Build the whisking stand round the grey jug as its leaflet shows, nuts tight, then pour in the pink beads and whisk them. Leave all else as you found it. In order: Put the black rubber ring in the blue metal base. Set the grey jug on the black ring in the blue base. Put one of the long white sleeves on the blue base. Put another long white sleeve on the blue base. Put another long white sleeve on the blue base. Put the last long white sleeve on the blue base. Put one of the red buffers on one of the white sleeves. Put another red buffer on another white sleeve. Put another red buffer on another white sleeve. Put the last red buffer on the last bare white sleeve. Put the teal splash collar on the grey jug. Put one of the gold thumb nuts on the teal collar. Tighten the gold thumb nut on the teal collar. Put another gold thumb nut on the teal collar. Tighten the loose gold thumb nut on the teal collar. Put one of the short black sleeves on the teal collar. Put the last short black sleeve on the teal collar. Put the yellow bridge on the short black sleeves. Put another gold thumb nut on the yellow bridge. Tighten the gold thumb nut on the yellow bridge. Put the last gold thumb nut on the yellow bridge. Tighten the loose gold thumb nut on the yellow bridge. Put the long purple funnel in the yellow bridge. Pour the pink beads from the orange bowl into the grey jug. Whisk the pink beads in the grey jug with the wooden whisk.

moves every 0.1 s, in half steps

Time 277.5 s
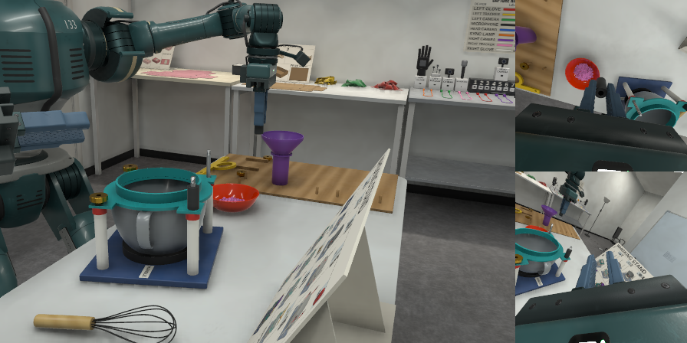C517 R447532396580501560543429444020e337532397 L501553510500600501482501402018e484500586

L412476404499516502500
L412482404500516500500
L420494410500512500500
L428504419499510502500
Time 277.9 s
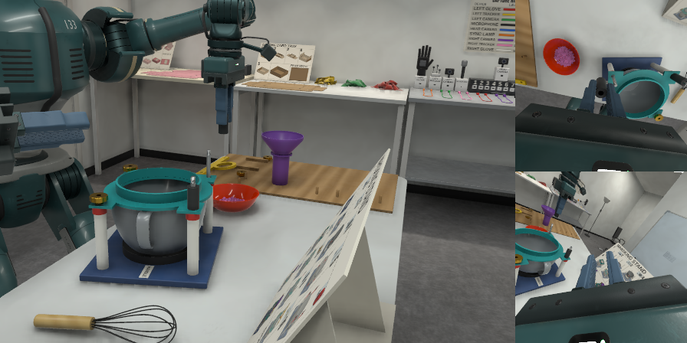C517 R447532396580501560543429444020e337532397 L482550491501600501472501404018e486494568

L449518445499506502500
L473526470
L490520487e500500487
hold
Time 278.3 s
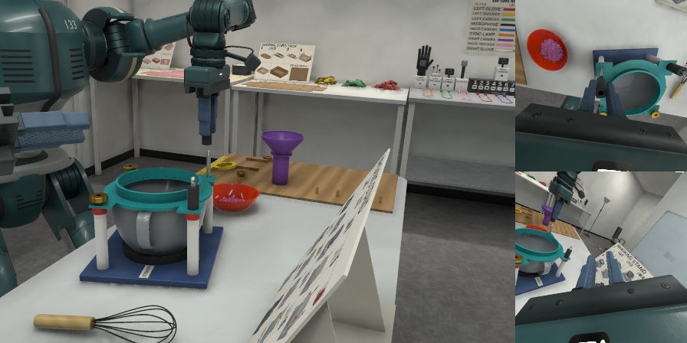C517 R447532396580501560543429444020e337532397 L477554485500600501470501405018e486494560

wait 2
L502500501
L502502501
L504506501
L507508500499500502500
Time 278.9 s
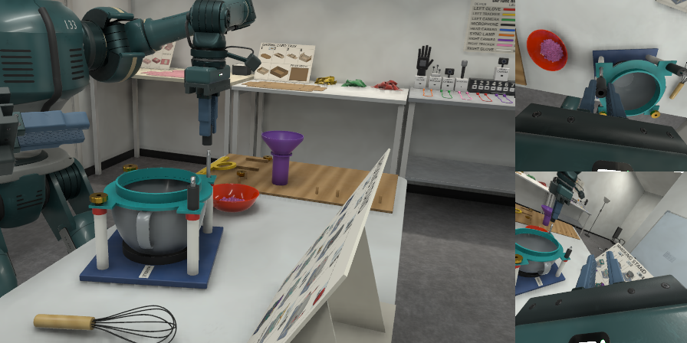C517 R447532396580501560543429444020e337532397 L477554485500600500470500405018e486494560

L507508500
L503508500
L500510500
L500510500
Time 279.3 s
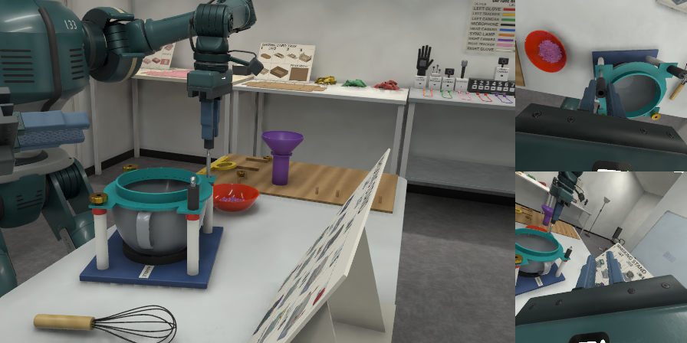C517 R447532396580501560543429444020e337532397 L478556485499600500470500405018e486495560

L500510500
L500510500
L500510500
hold
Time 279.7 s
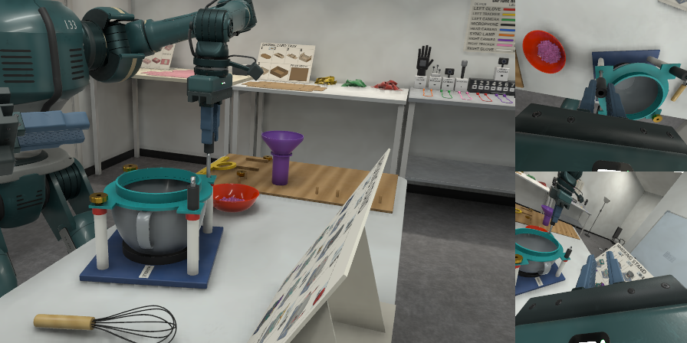C517 R447532396580501560543429444020e337532397 L478558485499600500470500405018e487496560

hold
hold
L500512500
L500526500
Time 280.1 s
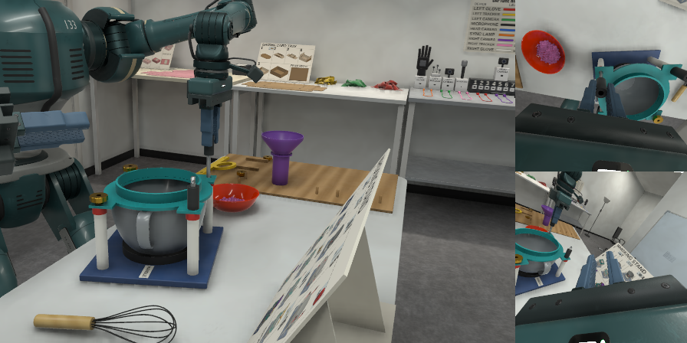C517 R447532396580501560543429444020e337532397 L478560485499600500470500405018e487496560

L500542500
L500550500
L500544500
L500532500
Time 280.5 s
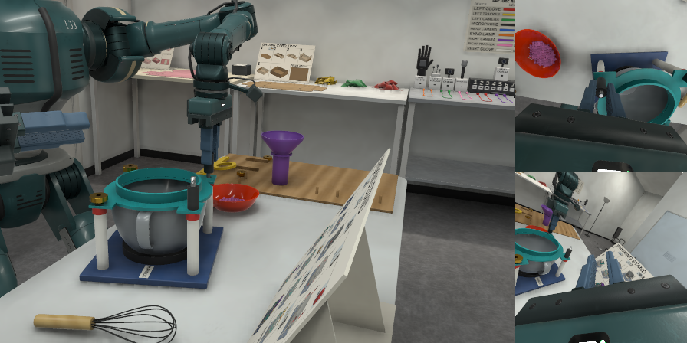C517 R447532396580501560543429444020e337532397 L478569485499600500470500405018e488500559

L500518500
hold
hold
hold
L500500500500500500515
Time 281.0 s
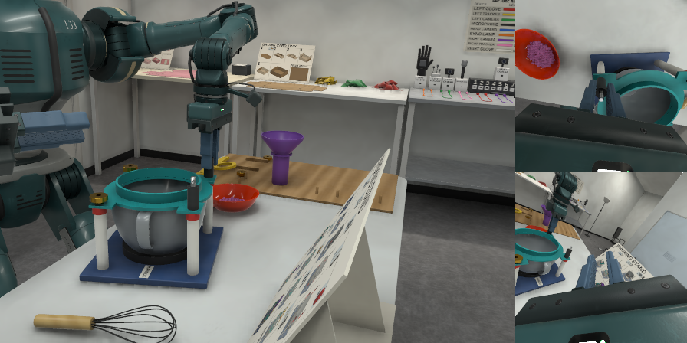C517 R447532396580501560543429444020e337532397 L478571485499600500470500405018e488502559

L500500500500500500513
hold
hold
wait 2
L500478500
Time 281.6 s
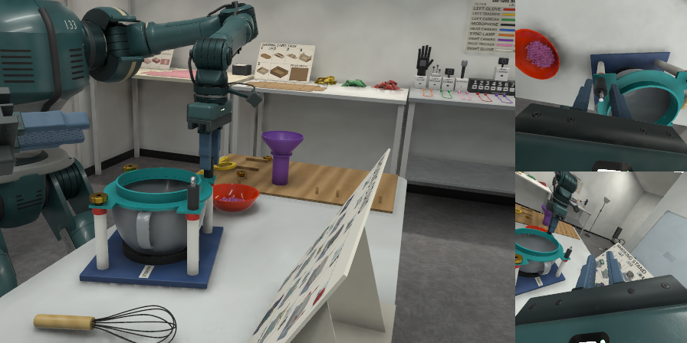C517 R447532396580501560543429444020e337532397 L478571485499600500470500405031e488502559

L500454503e494472508
L499430514498496499500
L498422533498494499500
L499432569498490499500
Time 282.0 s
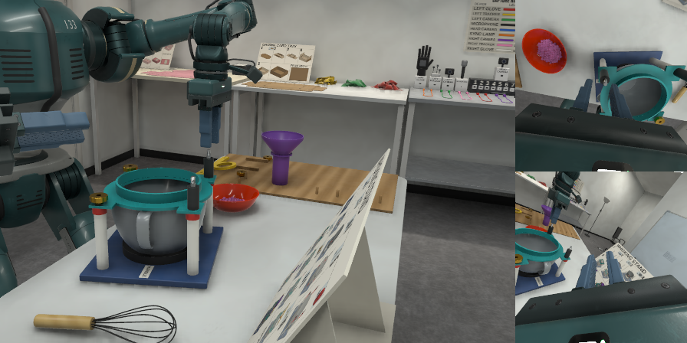C517 R447532396580501560543429444020e337532397 L478558488500600499472499404031e487495564

L499454602498488499500
L497480625498486499500
L497502635500484497500
L497518638500482497500
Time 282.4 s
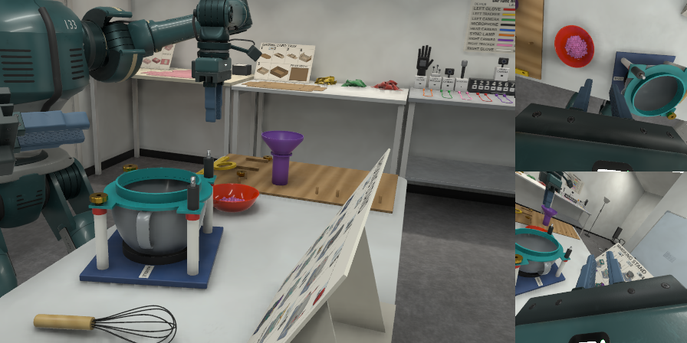C517 R447532396580501560543429444020e337532397 L478552512502600497482497402031e483498589

L497528638500482497500
L496536636500482497500
L497542635500480497500
L498544633498480496500
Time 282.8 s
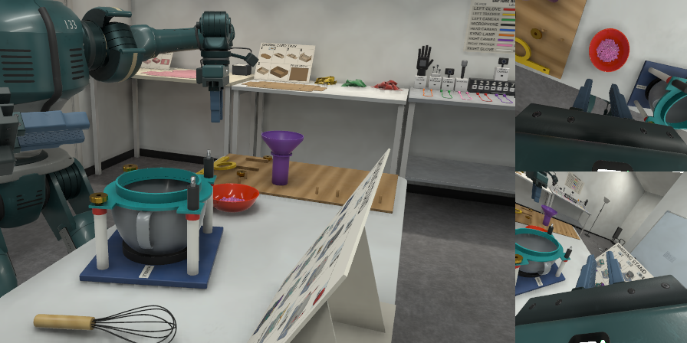C517 R447532396580501560543429444020e337532397 L478559541505600496495496400031e467514618

L498548633498480496500e366600597
L498550630501482496500e358596574
L497556628500482497500e351572553
L499560629501484498500e349544539
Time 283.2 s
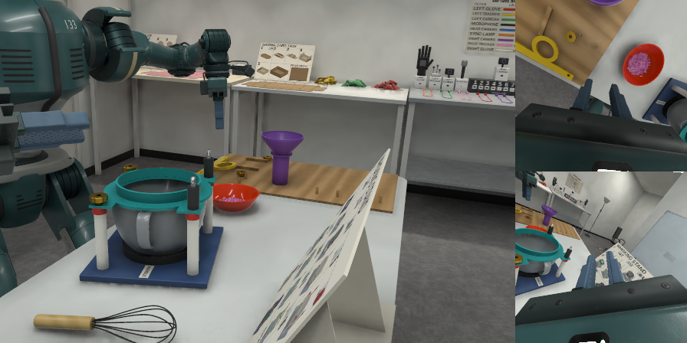C517 R447532396580501560543429444020e337532397 L478569568508600494509493401031e437533635

L500562627502484497500e359528522
L503566617501486496500e377522508
L504570602501488496500e403516500
L503562570e442506497
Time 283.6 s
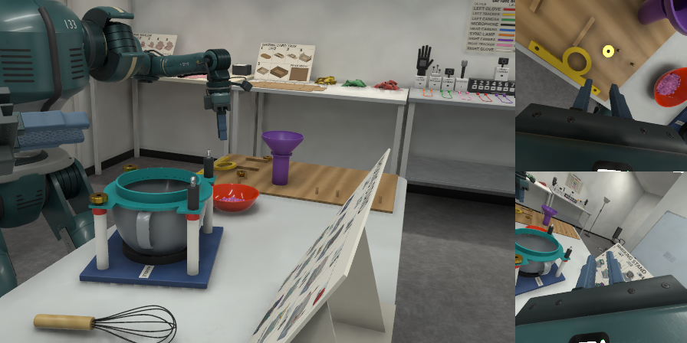C517 R447532396580501560543429444020e337532397 L479583592511599495518493402031e411538638

L503548540e474490501
L502526517
L501510506
L499502502500498500500
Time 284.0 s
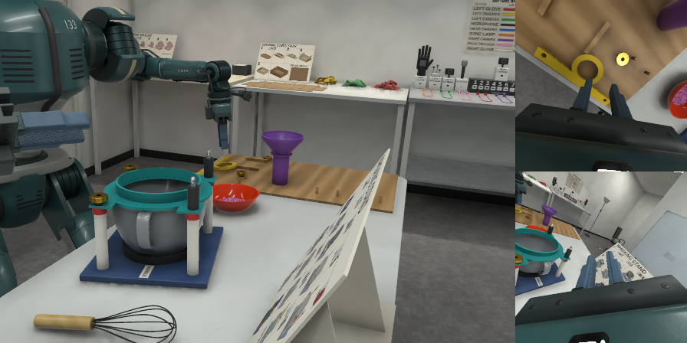C517 R447532396580501560543429444020e337532397 L479590598511599495519493402031e408537639

L500500500
hold
hold
hold
L502510501500500500495
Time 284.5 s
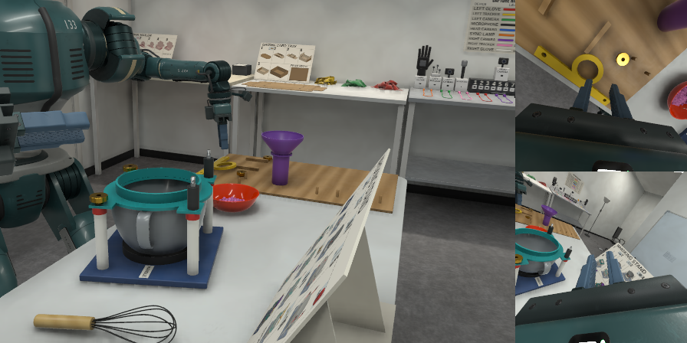C517 R447532396580501560543429444020e337532397 L479590598511599495520493402031e408537639

L503522500501500498500e505484504
L504536501e508476506
L504544501501500498500e509482504
L506550502e515486504
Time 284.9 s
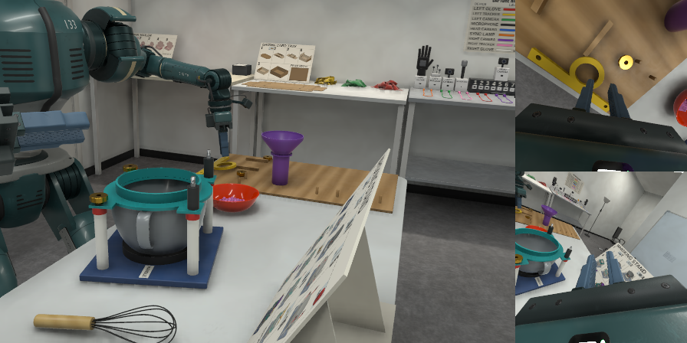C517 R447532396580501560543429444020e337532397 L480595598512599496520494402026e409533639

L507548500e521480506
L504538498e520486503
L504528498
L503514500
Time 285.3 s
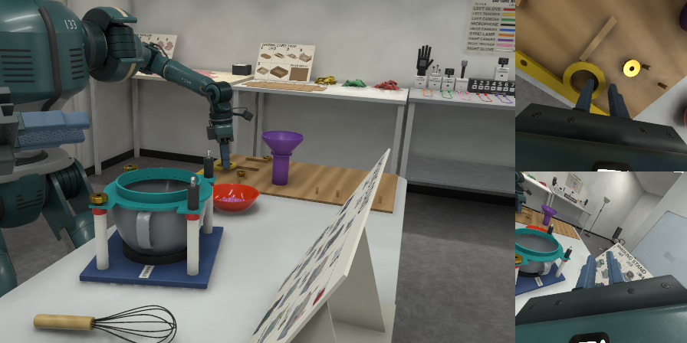C517 R447532396580501560543429444020e337532397 L481605598512599496520494402026e413531640

hold
L500500500
hold
L500500500500500500474
hold
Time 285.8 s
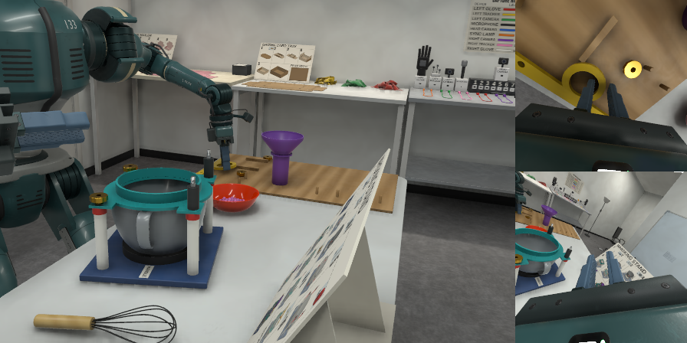C517 R447532396580501560543429444020e337532397 L481606598512599496520494402019e413531640

hold
hold
hold
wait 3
L500480500500498500500
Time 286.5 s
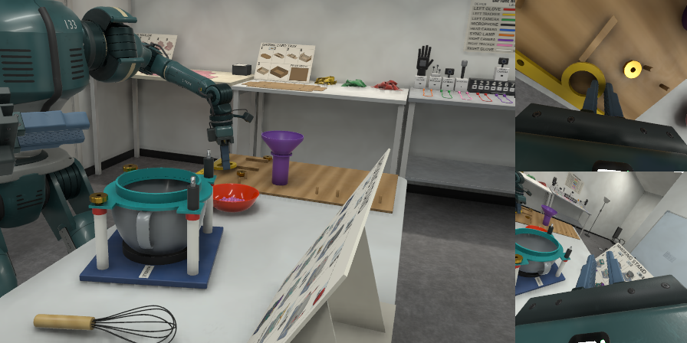C517 R447532396580501560543429444020e337532397 L481606598512599496520494402012e413531640

L500456497500492500500
L498426483502476501500e497500500
L495406466502456501500e511506498
L493400442500440503500e541504498
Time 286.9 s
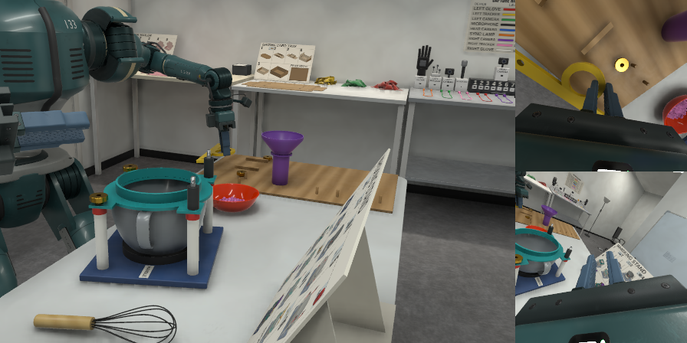C517 R447532396580501560543429444020e337532397 L481591594513599499536494407012e413531640

L489408422499430504500e576498495
L490420410499426504500e604494488
L489430407500424503500e620486480
L489440407500424503500e624478470
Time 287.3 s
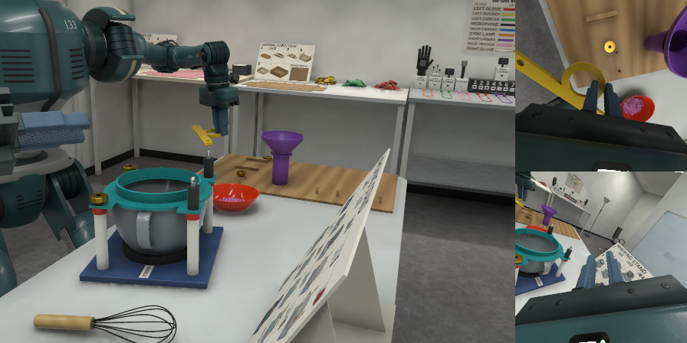C517 R447532396580501560543429444020e337532397 L478574577510599504578495438012e432529638

L488446409498424503500
L488452409498424503500
L488456409498424503500
L490460410496424502500
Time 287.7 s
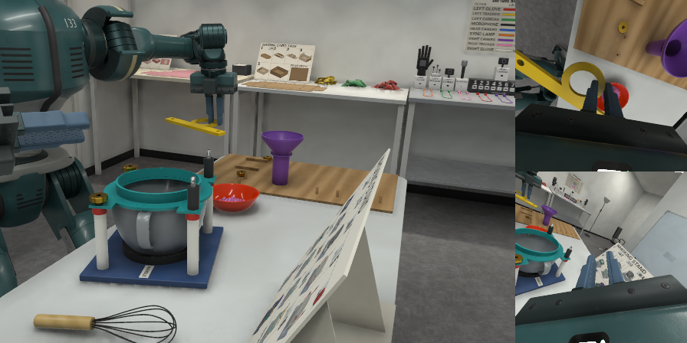C517 R447532396580501560543429444020e337532397 L475563557505600507599496488012e457520627

L491462408496424502500
L490464410497424500500
L489466407497424500500
L489468407496424499500
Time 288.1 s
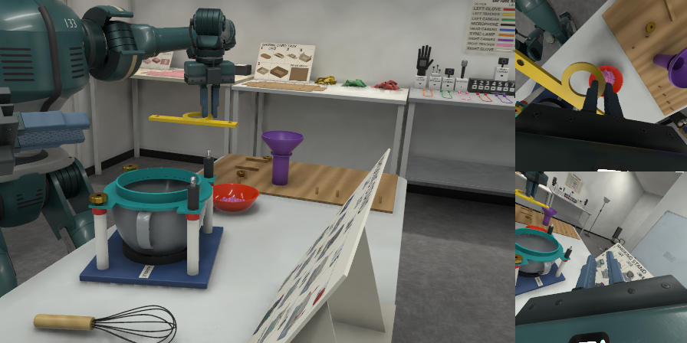C517 R447532396580501560543429444020e337532397 L473555538501600507591496542012e474509610

L490470406496424499500
L489472404496424499500e538454411
L490474403496424499500e530454410
L490474400497424498500e523454405
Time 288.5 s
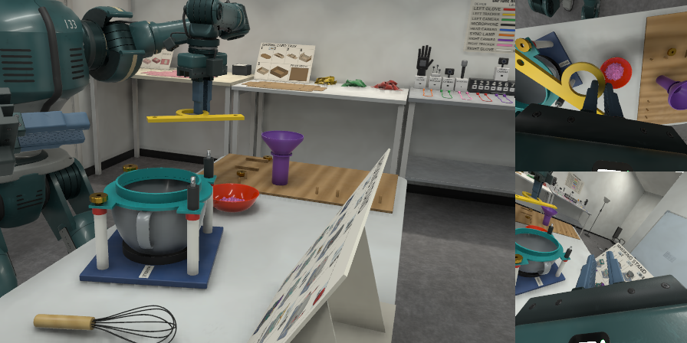C517 R447532396580501560543429444020e337532397 L470550518498600504555497583012e483499590

L490476396497424498500e517456400
L490482390497424498500e509458397
L490488386497424498500
L488498379497426498500
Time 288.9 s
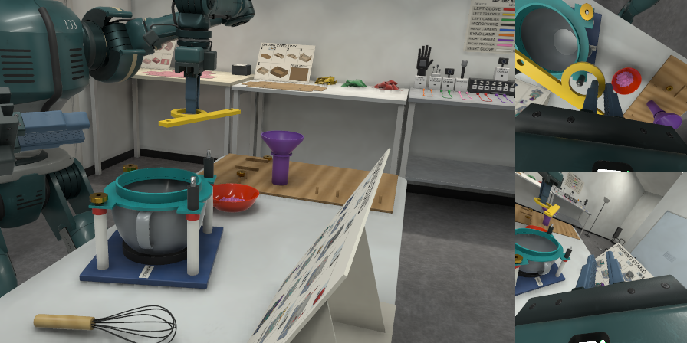C517 R447532396580501560543429444020e337532397 L467546495499600502503498600012e485490568

L488512376497428498500
L490536393500438497500
L494554418500452497500
L499560452498470499500
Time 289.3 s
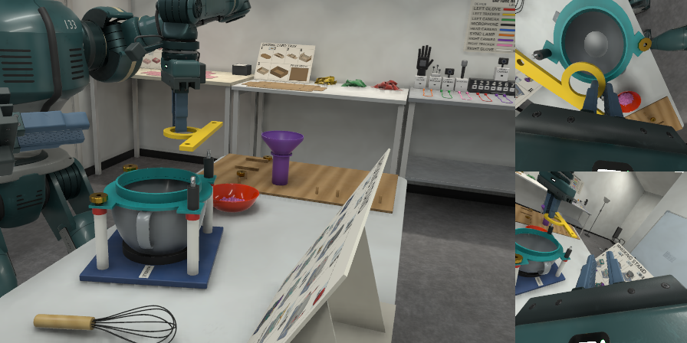C517 R447532396580501560543429444020e337532397 L464552472500600501459499591012e482489545

L500550480
L501528496
L500510500
hold
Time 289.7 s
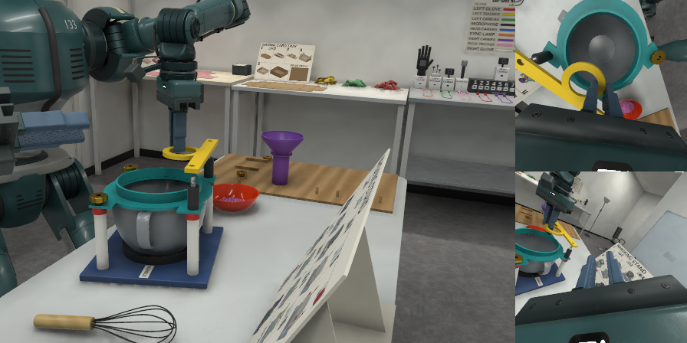C517 R447532396580501560543429444020e337532397 L464559469500600500454500589012e482493542

hold
L502502501
L499504502498498499500
L499506502500496497500
L499506502
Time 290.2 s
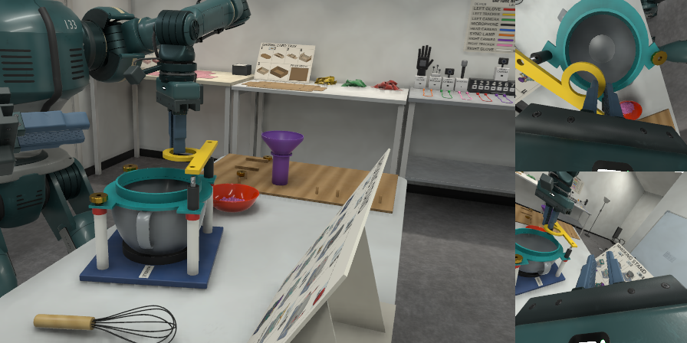C517 R447532396580501560543429444020e337532397 L464560470501600500453500588012e483493542

L500508500
L500510500
L500510500
L500510500
